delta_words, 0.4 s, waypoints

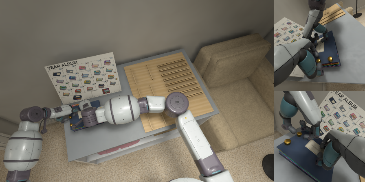R -319 1029 349, -3 100 1, -45 -2 89, 8, tips 24 39 129, 27 80 131, 9 54 85. L -428 1018 313, 1 100 1, -79 1 -61, 15, tips 24 -34 133, 26 -83 135, 9 -55 93. Base. Camera 1080, 0 90 44, 100 0 0

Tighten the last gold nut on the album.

R down 23 tipnear 1 tipright 1 open 3t500498503i499501503m500500500 L left 2 up 12 away 2 ccw 10 close 1t500500500i500500500m500500500 B500500500
